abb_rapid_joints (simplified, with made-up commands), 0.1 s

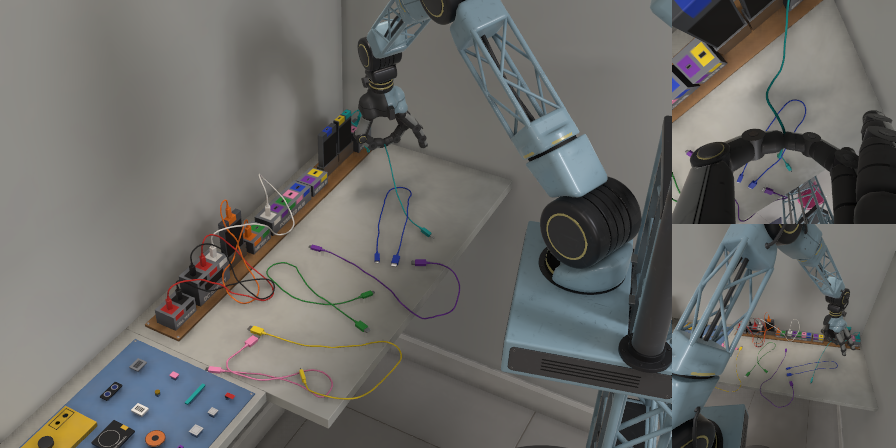R joints 35 45 -14 93 7 41 94, 569 -535 980, -3 -10 -100, -81 -59 8, 0, tips 0 -11 157, 30 108 170, 0 6 160, -30 94 176. Torso joints 592. Base. Camera 116 1435 2290, 22 -76 -61, -96 -27 -2
MoveAbsJ [34.8,44.8,-14.0,92.8,7.4,40.9,93.7], v10, fine, tool0;
g_MoveTo 0.0;
Set_thumb [0.0,-11.2,156.6];
Set_index [30.3,108.2,170.1];
Set_middle [0.0,5.9,159.7];
Set_ring [-30.3,94.5,176.0];
Set_torso [591.5];
Set_base [0.0,0.0,0.0];

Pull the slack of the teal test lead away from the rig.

MoveAbsJ [34.3,43.0,-16.3,93.4,8.3,43.4,97.3], v150, fine, tool0;
Set_thumb [0.0,1.1,148.9];
Set_index [30.3,108.9,169.8];
Set_middle [0.0,-15.5,144.1];
Set_ring [-30.3,95.2,176.0];
Set_base [0.1,0.0,0.0];
